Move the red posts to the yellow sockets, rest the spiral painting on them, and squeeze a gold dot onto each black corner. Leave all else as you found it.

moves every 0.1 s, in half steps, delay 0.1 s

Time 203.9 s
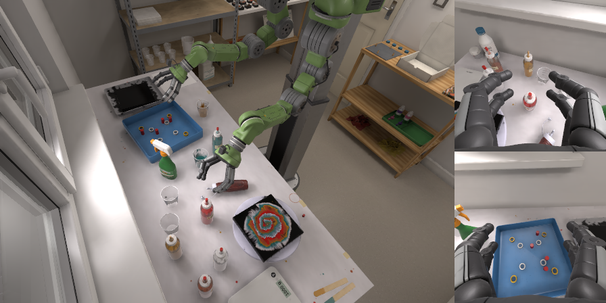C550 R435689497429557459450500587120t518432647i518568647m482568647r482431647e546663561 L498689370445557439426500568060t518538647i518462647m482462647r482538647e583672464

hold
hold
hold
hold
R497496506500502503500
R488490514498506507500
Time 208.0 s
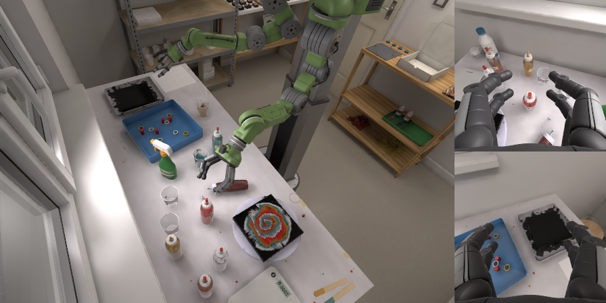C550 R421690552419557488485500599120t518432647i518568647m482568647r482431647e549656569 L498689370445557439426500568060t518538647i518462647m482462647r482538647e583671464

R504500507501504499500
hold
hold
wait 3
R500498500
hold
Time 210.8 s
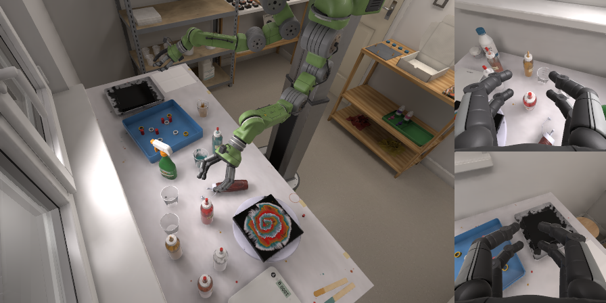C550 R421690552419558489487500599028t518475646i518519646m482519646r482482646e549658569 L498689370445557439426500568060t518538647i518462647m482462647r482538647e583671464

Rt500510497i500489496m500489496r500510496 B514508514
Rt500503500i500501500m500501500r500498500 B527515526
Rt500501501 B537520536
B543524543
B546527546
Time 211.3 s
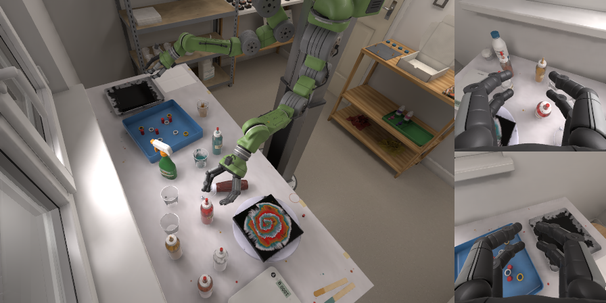C550 R410690522420557481477500597025t518479647i518520646m482520646r482480646e534658550 L504689349451557434420501560060t518538647i518462647m482462647r482538647e579671449

B545526544
B540523539
L511492509 B531517531
B519511520
B507504508
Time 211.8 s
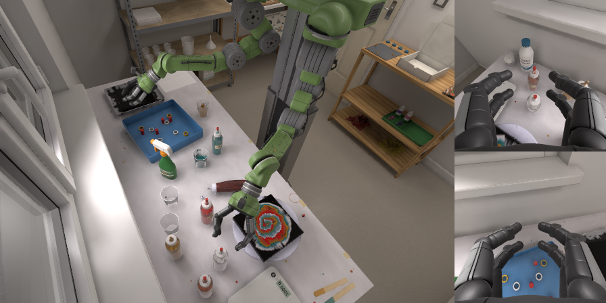C550 R399690480423558472465499594026t518479647i518521646m482521646r482479646e521658527 L515690320460558429413500549060t518538647i518462647m482462647r482538647e577671433

hold
hold
hold
hold
hold
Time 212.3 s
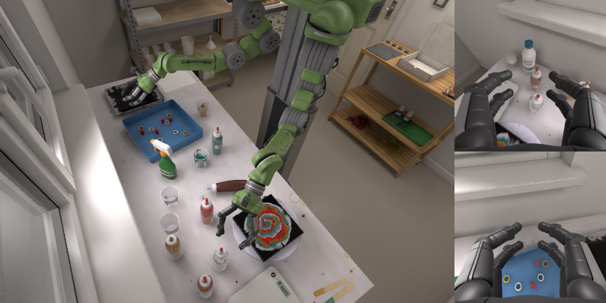C550 R399690480423557471464500593026t518479647i518521646m482521646r482479646e519658525 L516688321460557428413500549060t518538647i518462647m482462647r482538647e577671431

hold
hold
hold
hold
R502550514500494500500
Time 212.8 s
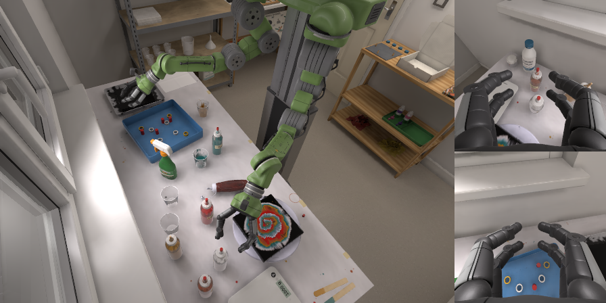C550 R399690479424558471464500593026t518479647i518521646m482521646r482479646e519658525 L516689320460557428413500549060t518538647i518462647m482462647r482538647e577671431

R502602520500488500500
R503624524500486500500
R503618524499486501500
R506622527499486501500
R506616527499488501500
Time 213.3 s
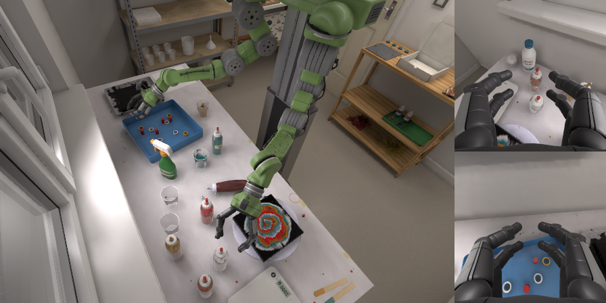C550 R399717484427558462454500589026t518479647i518521646m482521646r482479646e519665526 L515689320460557428413500549060t518538647i518462647m482462647r482538647e577671430

R505598520500490500500
R504576513 L501498501
R503554506
R501538501
R501520501
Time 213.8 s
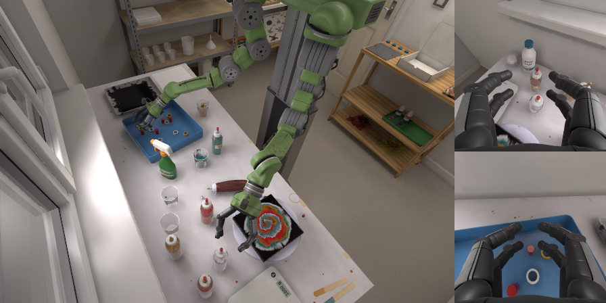C550 R400740487429557458449500586026t518479647i518521646m482521646r482479646e515675526 L515689320460557428413500549060t518538647i518462647m482462647r482538647e577671430

hold
R501500501
hold
hold
hold
R500510500
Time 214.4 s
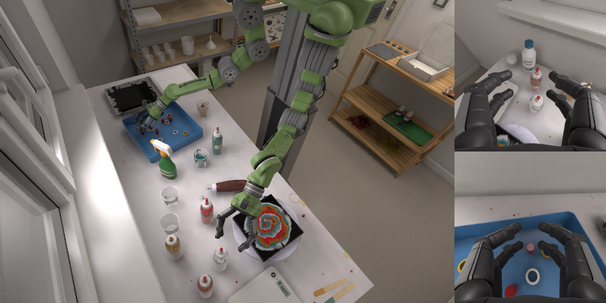C550 R400741487430557458449500586026t518479647i518521646m482521646r482479646e515676526 L515689320460557428413500549060t518538647i518462647m482462647r482538647e577671431

R501522499
R501528499
R501524501
R501514501
hold
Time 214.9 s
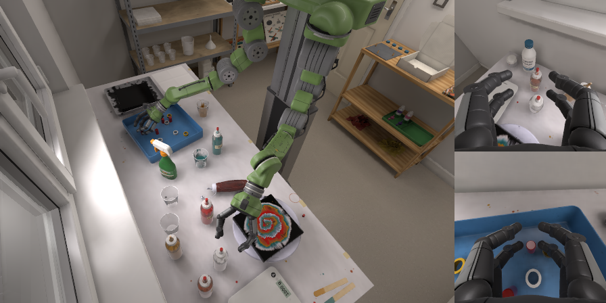C550 R400746487430558458449500586026t518479647i518521646m482521646r482479646e513678526 L515689320460557428413500549060t518538647i518462647m482462647r482538647e577671430

hold
Rt500503500i500498500m500498500r500502500
Rt500506500i500496500m500496500r500504500
Ri500496500m500496500r500504500
Rt500504500i500496500m500496500r500504500
Rt500502499
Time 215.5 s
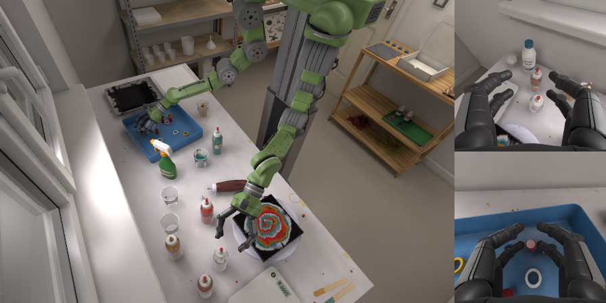C550 R400747487430557458449500586017t518485647i518517646m482517646r482483646e513678526 L515689320460557428413500549060t518538647i518462647m482462647r482538647e577671430

Rt500507497i500492497m500492497r500508497
Rt500501500i500499500m500499500r500501500
Rt500504499i500495498m500493498r500507498
Rt500506498i500491497m500488496r500512496
Rt500497501i500502501m500498500r500501500
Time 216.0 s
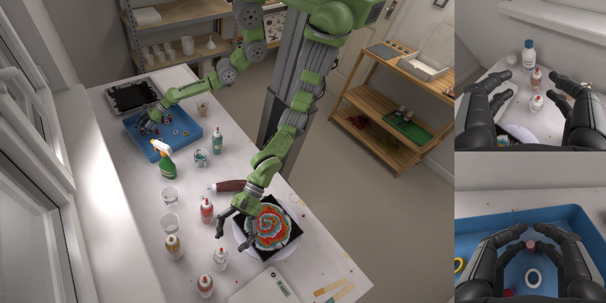C550 R400747487430557458449500586008t518489646i518513645m482516646r482485646e513678526 L515689320460557428413500549060t518538647i518462647m482462647r482538647e577671431

hold
R501496501i500506503m500499501e507514502 Le499498499
R500478503m500498500r500502500
R498462510500496500500
R488460534500484500500m500497499r500503500
